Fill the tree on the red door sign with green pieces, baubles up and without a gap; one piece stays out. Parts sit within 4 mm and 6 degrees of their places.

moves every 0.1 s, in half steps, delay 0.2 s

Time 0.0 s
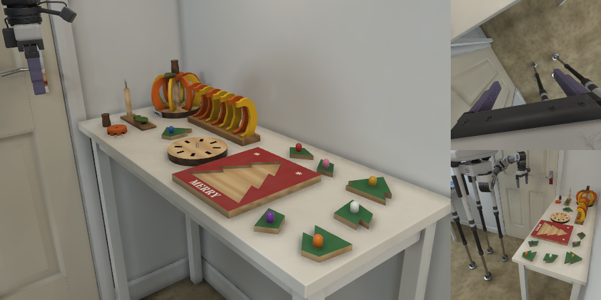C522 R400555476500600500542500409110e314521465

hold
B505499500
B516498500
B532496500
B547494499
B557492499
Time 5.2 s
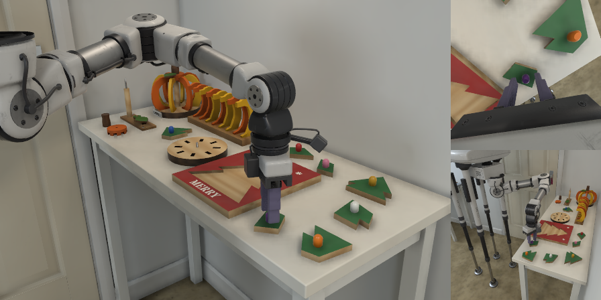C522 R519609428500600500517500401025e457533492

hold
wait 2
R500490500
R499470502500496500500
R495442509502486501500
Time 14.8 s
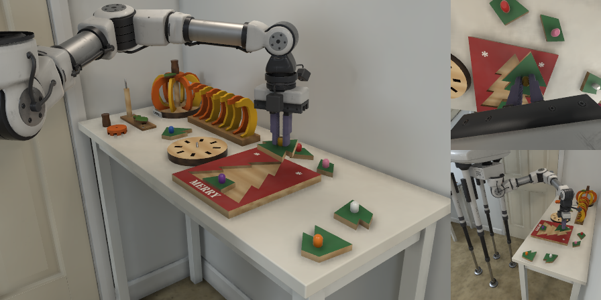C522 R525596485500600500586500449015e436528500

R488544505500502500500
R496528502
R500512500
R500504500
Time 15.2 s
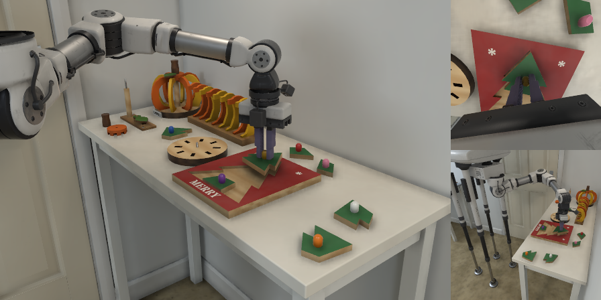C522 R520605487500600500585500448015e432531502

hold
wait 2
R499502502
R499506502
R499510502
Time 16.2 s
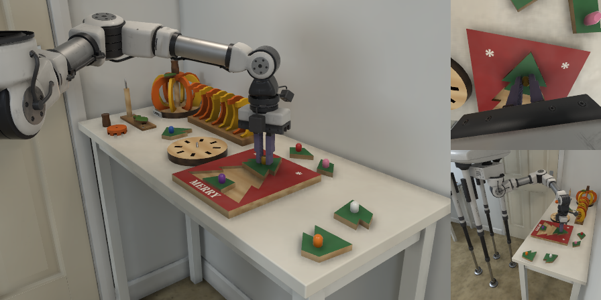C522 R520608487500600500585500448015e432533502

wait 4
R500502500500500500518
hold
hold
hold
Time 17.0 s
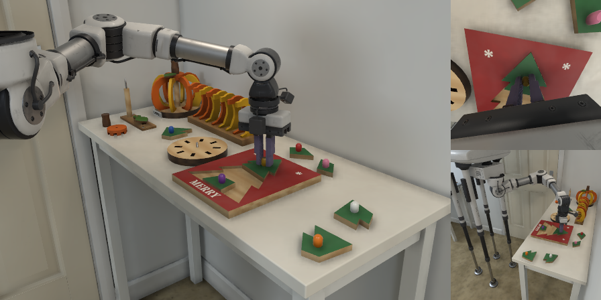C522 R520608487500600500585500448015e433533502

hold
hold
hold
hold
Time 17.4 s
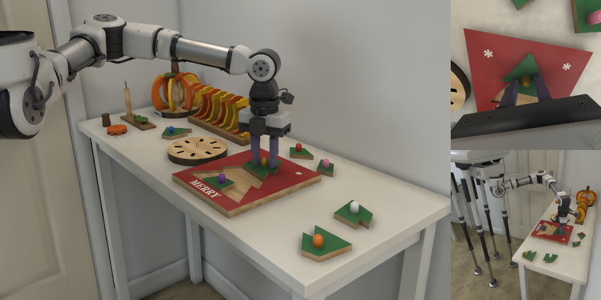C522 R520609487500600500585500448033e433533502

R500486500500500500503
R503472503
R514458517503500500500
R533454536504502498500
R556462561507504495500
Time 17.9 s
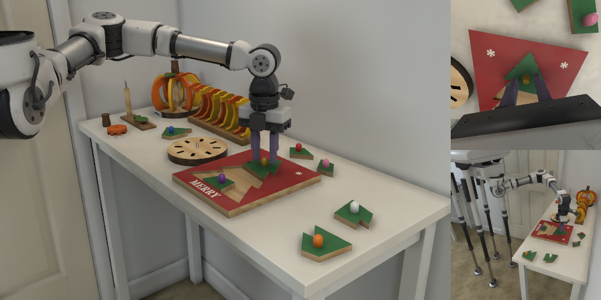C522 R521604488500600501585500448033e433531501

R573478581508506494500
R579494589509506492500
R576504583509506492500
R562514569508504494500
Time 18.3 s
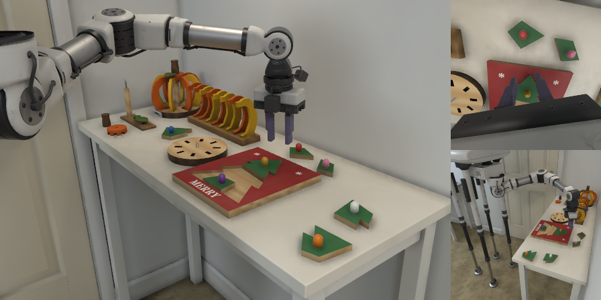C522 R534598503504600505584500445036e442531499

R545522552507504495500
R526524531
R514522515
R506512505
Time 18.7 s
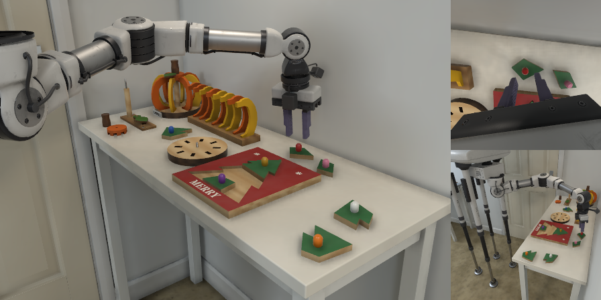C522 R543602514507599509582500443036e451535496

hold
hold
hold
hold
R498510499
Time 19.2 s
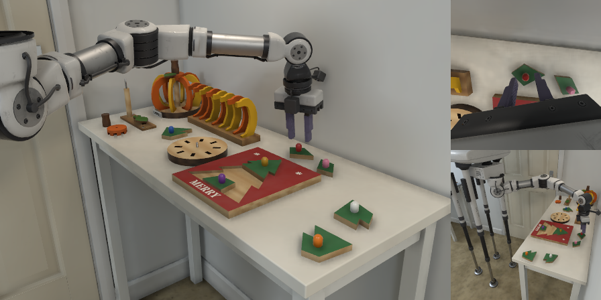C522 R544604514507599509582500443036e451536496

R496518499
R496530499
R497532500500500500464
R500528500
R500518500
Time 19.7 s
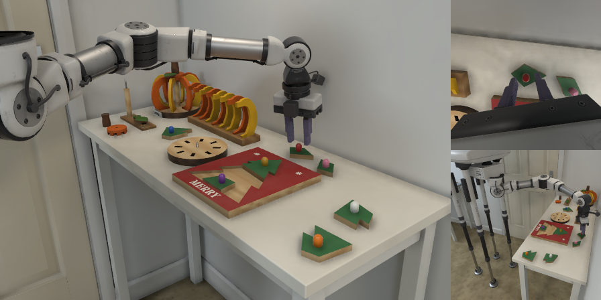C522 R543608514507599509582500443036e451538496

R500508500
hold
hold
hold
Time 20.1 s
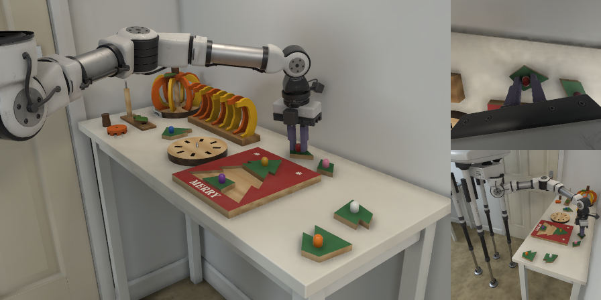C522 R544611514507599509582500443015e451540496

hold
R500486500
R498466499
R497438495500504500500
R490422484500508500500
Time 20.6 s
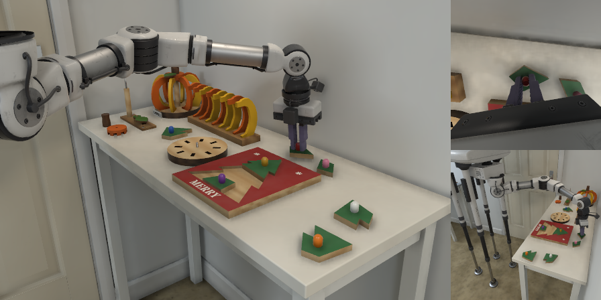C522 R543608514507599509582500443014e451538496

R470426456502518501500
R447442426502526501500
R430466403500532500500
R422484394499534502500
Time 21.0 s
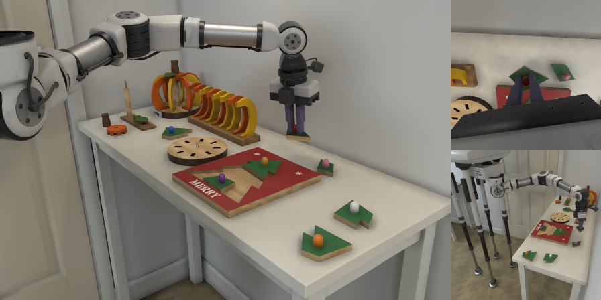C522 R538594506508599510575500434014e443529498

R419496389499536502500
R419500386499536502500
R417504384499536502500
R419508386499536502500
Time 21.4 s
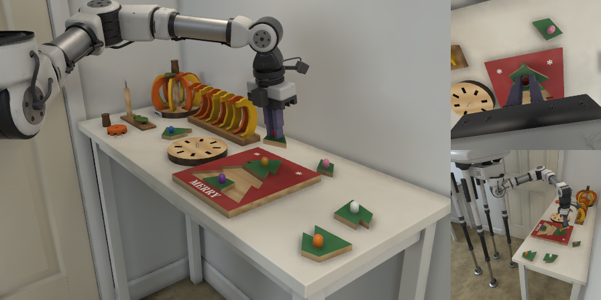C522 R522592484510599507557500418014e429524501

R422516394499534502500
R432528405499528502500
R450544429499518502500
R468554454
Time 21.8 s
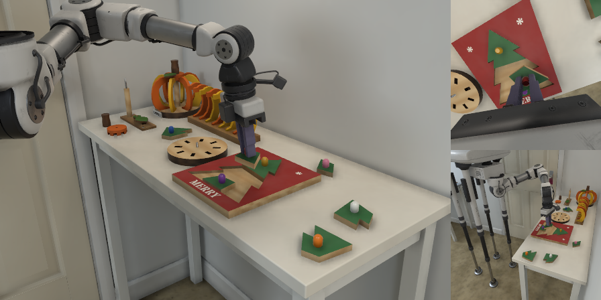C522 R507594463511599505537500407014e422523502

R484546479
R494532492
hold
hold
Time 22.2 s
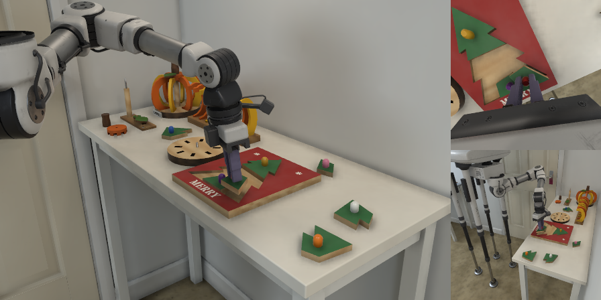C522 R503603457511599504533500406014e422527502

R502500501
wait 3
R501502498500502500500
R501504498
R500514500
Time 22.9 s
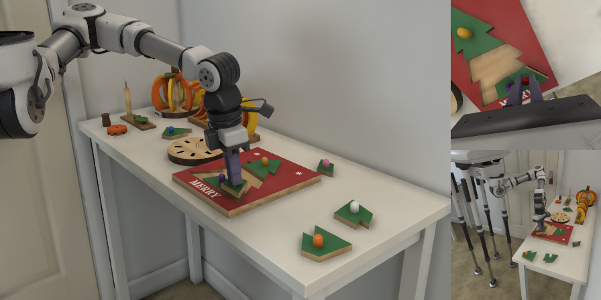C522 R503604457511599504533500406014e422527503

R500520500
R498518499
R500510500
R500506500
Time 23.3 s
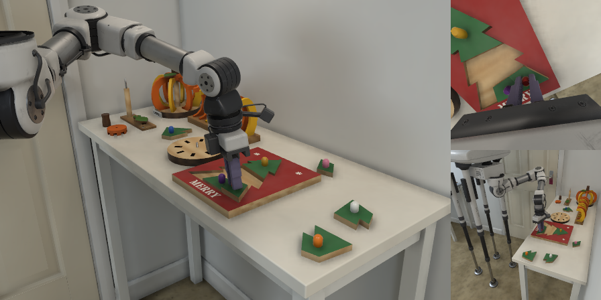C522 R503607457511599504533500405014e423529503

R500504500
hold
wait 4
R498502499
hold
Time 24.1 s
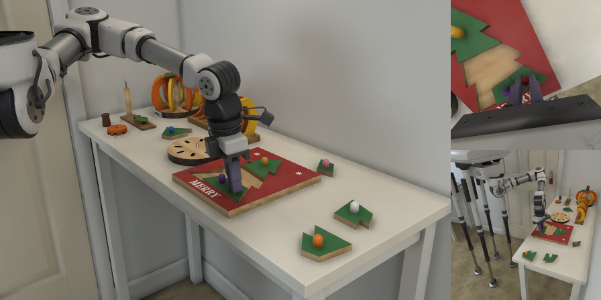C522 R503608457511599504533500406014e423529503

hold
hold
R500502500500500500518
hold
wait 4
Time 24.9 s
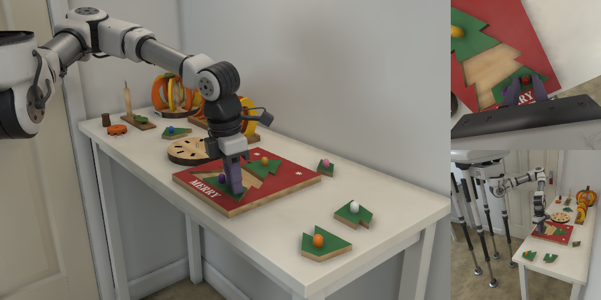C522 R503608457511599504533500405032e423529503

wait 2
R500486500500500500504
R503470497
R519454493
R543450484499498502500
R576458473499496504500
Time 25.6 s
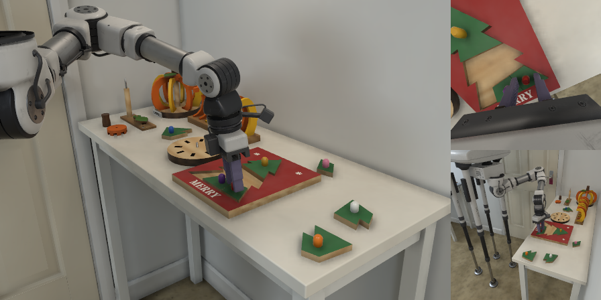C522 R503604456511599504533500406036e424527502

R601472462498494506500
R617486455498494506500
R620494455496494507500
R620498455496494507500
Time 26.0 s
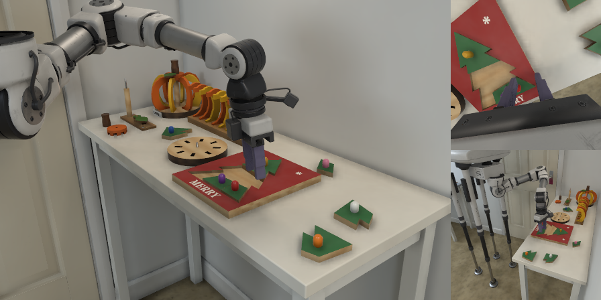C522 R519597450508600503536500407036e444525497

R619502457498494506500
R612506459499494504500
R602512464497494503500
R580522471497496503500
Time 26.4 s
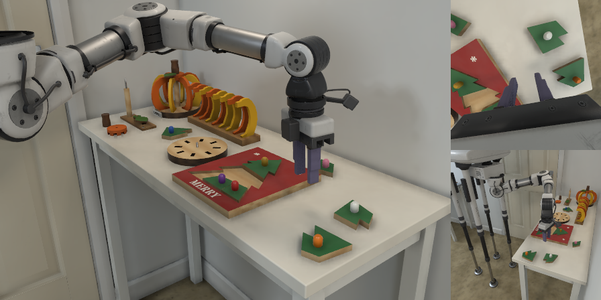C522 R543597441502600501540500408036e467528484

R559530480499496502500
R535530490
R515524497
R504514501
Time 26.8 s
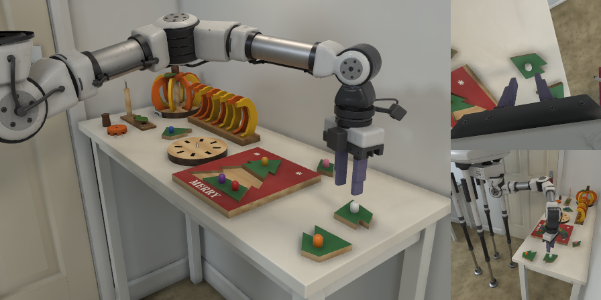C522 R558601436499600500542500409036e479534475

hold
hold
hold
hold
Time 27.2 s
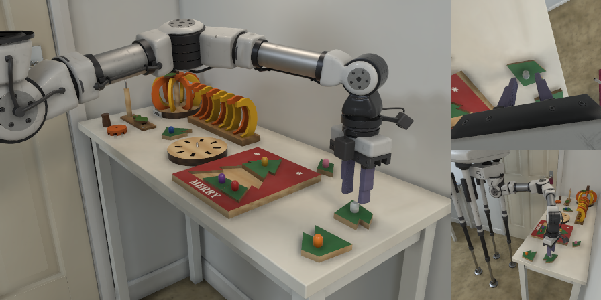C522 R559604435500600500542500409036e479534474

hold
R500508500
R500518500
R500528500
R501532498500500500464
R501526498
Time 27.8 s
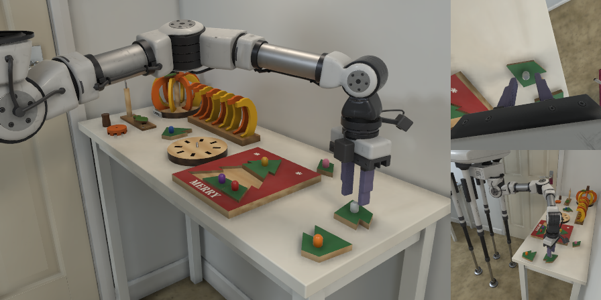C522 R559606435500600500542500409036e479536475

R500518500
hold
hold
R500500500
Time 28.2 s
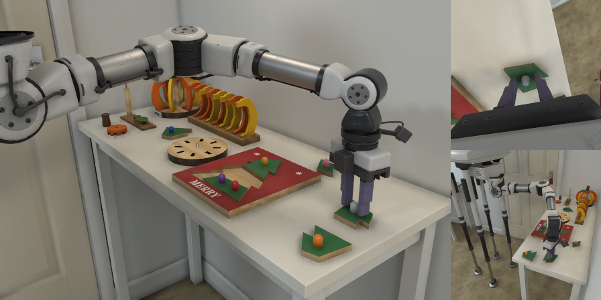C522 R559611435500600500542500409032e479538475

hold
hold
R500488500
R500472500
R496446502
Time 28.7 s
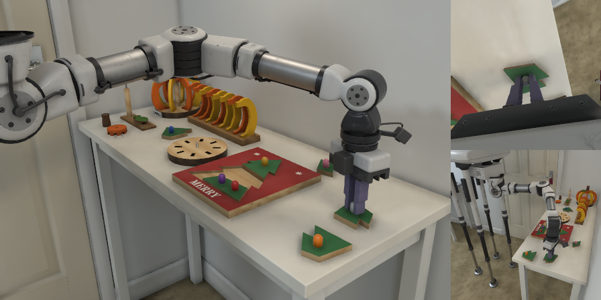C522 R559611435500600500542500409014e479538475

R488430508
R465428525500496500500
R438442545499494502500
R415464562499494502500
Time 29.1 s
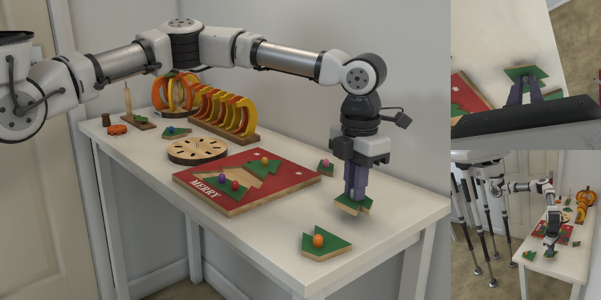C522 R558600436500600500543500410014e476531477

R403482570499494502500
R398494573502492501500
R395498573502492501500
R395502573502492501500
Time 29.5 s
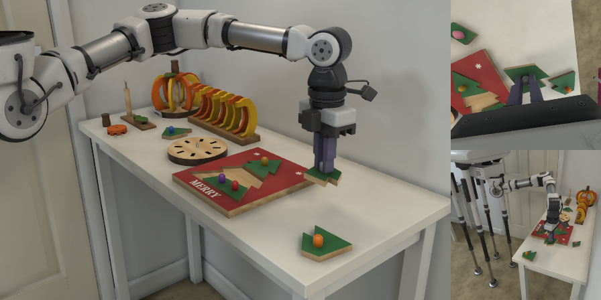C522 R541593449501600500547499412014e457526490

R399508572499494502500
R409520567499494502500
R421530559499494502500
R442542543
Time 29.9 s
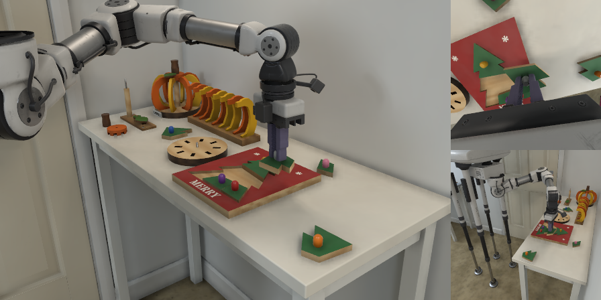C522 R520593463500600500551500414014e435525500

R465546525
R485540511
R495528503
hold
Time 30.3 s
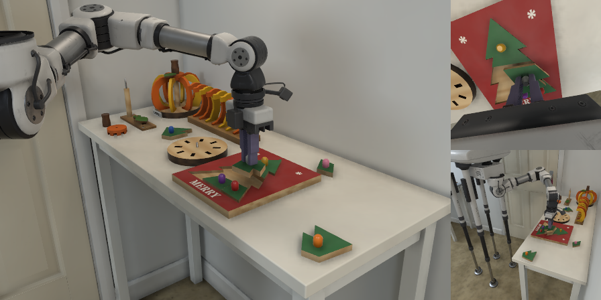C522 R510602471500600500553500415014e426529502

R500504500
hold
hold
hold
R501500498500498500500
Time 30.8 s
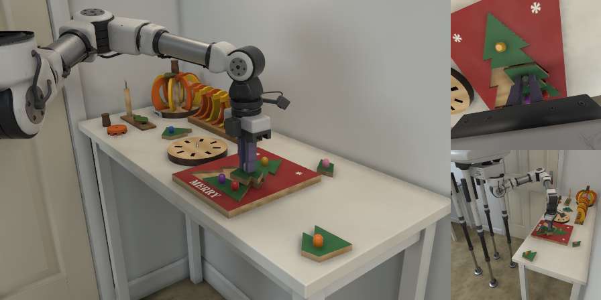C522 R509604471500600500553500415014e426530503

R501502498
R500512500
R500520500
R501518498
R503510497
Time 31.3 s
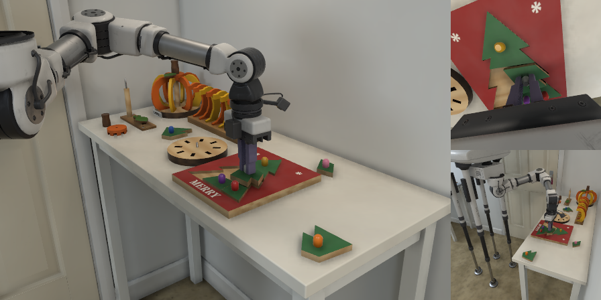C522 R510606471500600500554500416014e427531503

R500506497
hold
R500502500
hold
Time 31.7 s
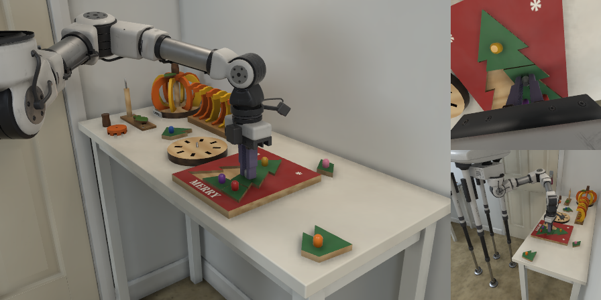C522 R510608471500600500554500416014e427532503

hold
hold
R500500500500500500518
hold
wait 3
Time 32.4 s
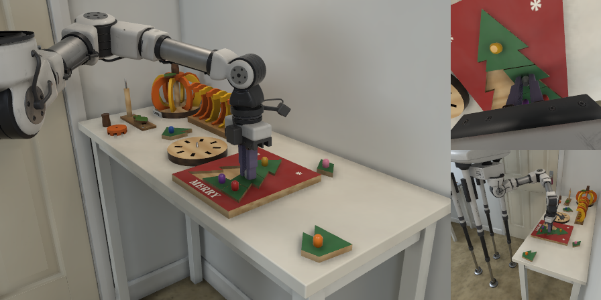C522 R510608471500600500554500416021e428532503

hold
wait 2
R500486500500500500504
R503472503
R522458508
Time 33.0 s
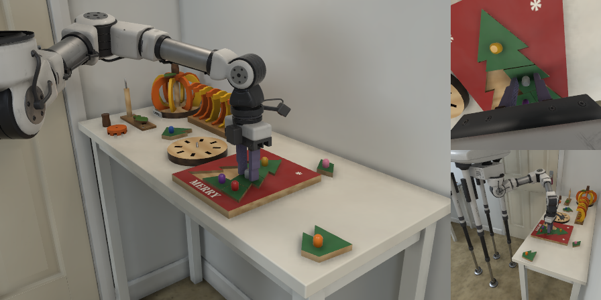C522 R510607471500600500554500416032e427531503

R547454516500498500500
R579462528500494500500
R602476537500490500500
R618490543500490500500
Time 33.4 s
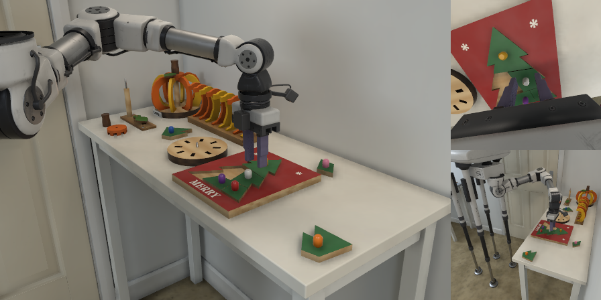C522 R518599474500600500555500417036e433528501

R621498543501490498500
R615504541501490498500
R604510539501490498500
R583520532
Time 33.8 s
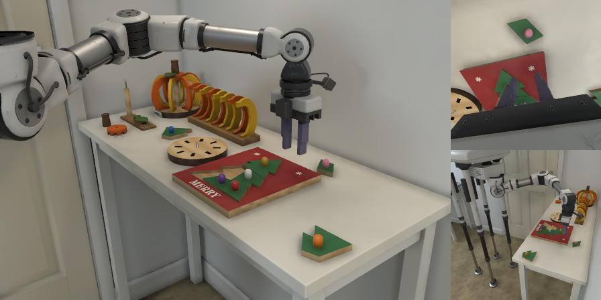C522 R542598482499600500561500421036e453532494

R564528523501496498500
R538528514
R518522507501498498500
R505514504
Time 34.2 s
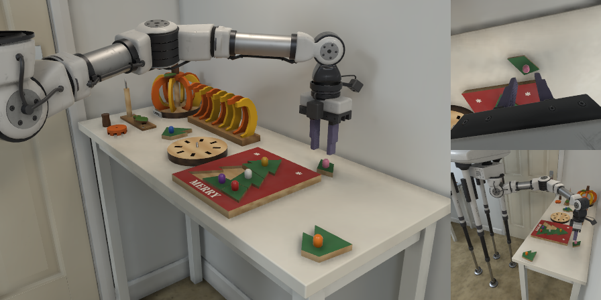C522 R555602487499600500564500423036e466537487

hold
hold
hold
hold
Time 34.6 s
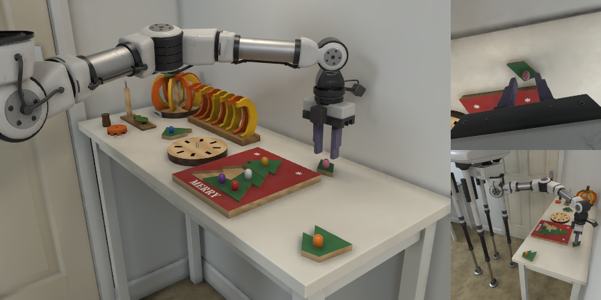C522 R556604488500600500564500423036e466538487

R500508500
R501518498
R501528498
R501530498500500500464
R500526500
